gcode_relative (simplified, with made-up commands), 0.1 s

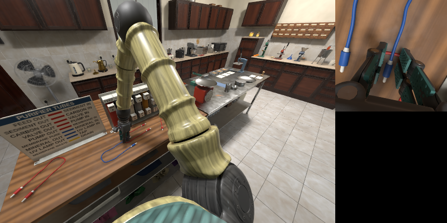R 676 -320 28, 3 20 -98, 99 -14 0, 26. Base. Head -54 36. Camera 102 -71 675, 48 -65 -59, -81 -59 0

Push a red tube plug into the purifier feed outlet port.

G91 G1 X0.0 Y-0.6 Z-0.4 A0.0 B0.0 C0.0 S0.1
